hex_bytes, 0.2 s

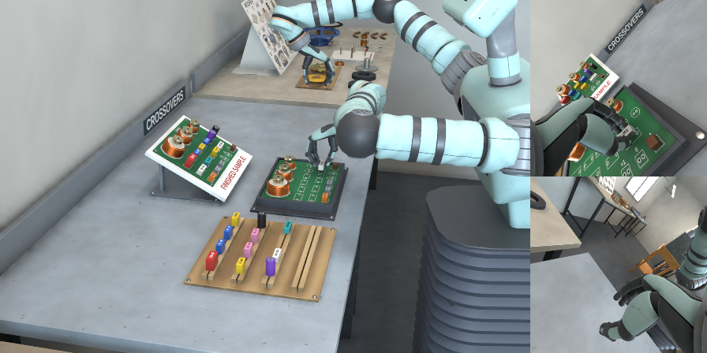R 155 544 1879, 0 100 0, 100 0 -4, 39, tips 12 13 105, 18 65 105, 3 65 105. L 144 642 1503, -1 100 0, 97 1 -22, 7, tips 13 -28 104, 21 -48 106, 6 -49 105. Base. Camera 1538, 0 41 91, 100 -1 0

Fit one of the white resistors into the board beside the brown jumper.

80080080080080080082E8008008008008008008008008007FE8038047FE7FF7D5FFF800800800800800800800800800800800800
